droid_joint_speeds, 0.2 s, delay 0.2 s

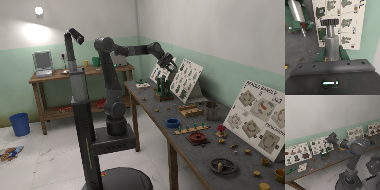R joints -26 4 91 -14 46 -61, 532 113 266, 63 11 -77, 77 0 64, 43. Torso joints 314. Base. Camera -61 -1618 688, 19 93 -32, 97 -22 -8

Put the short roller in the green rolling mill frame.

[-0.62, 0.18, 0.01, -0.55, 0.26, 0.84, 0.70, 0.000, 0.000, 0.000, 0.00]
